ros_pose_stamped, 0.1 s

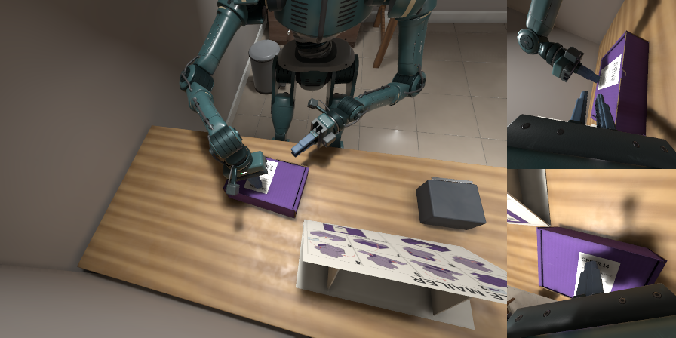R 555 -148 97, 4 25 -97, 22 -95 -24, 0. L 455 -44 132, 68 -72 -14, -17 3 -98, 16. Base. Camera 829 -35 726, -45 -19 -88, -15 98 -13
right_pose: {position: {x: 0.5554, y: -0.1484, z: 0.0967}, orientation: {x: -0.986, y: -0.110, z: -0.035, w: 0.124}}
right_gripper: {position: 0.0000}
left_pose: {position: {x: 0.4547, y: -0.0438, z: 0.1319}, orientation: {x: -0.317, y: 0.685, z: -0.622, w: 0.209}}
left_gripper: {position: 0.0161}
base: {forward: 0.0000, left: 0.0000, turn_left: 0.000}

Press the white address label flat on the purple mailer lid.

right_pose: {position: {x: 0.5385, y: -0.1440, z: 0.1067}, orientation: {x: -0.986, y: -0.110, z: -0.035, w: 0.124}}
left_pose: {position: {x: 0.4620, y: -0.0014, z: 0.1459}, orientation: {x: -0.317, y: 0.684, z: -0.623, w: 0.209}}
base: {forward: -0.0001, left: 0.0000, turn_left: 0.000}
